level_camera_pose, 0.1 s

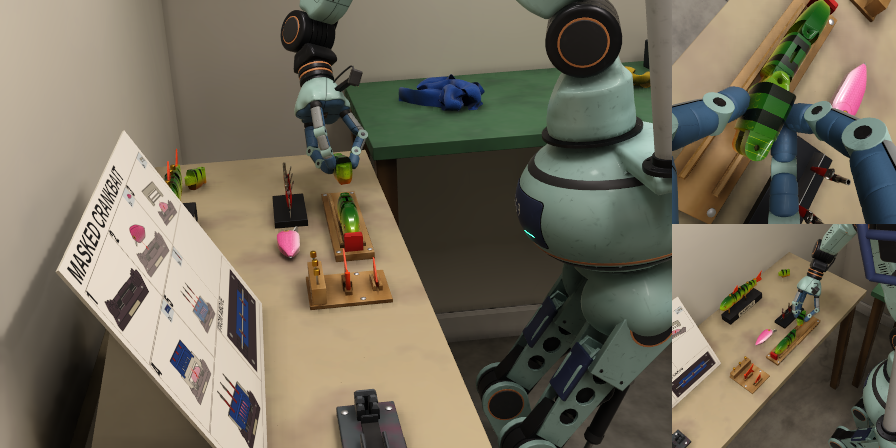R -31 458 1402, 13 73 -67, -96 -6 -26, 18, tips 0 -33 147, 7 4 146, -9 5 147. Base. Camera 1398, -2 38 93, 100 6 0
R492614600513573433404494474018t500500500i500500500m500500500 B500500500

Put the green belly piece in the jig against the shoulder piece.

R492621603501570429400494493003t500506499i497495498m501499500
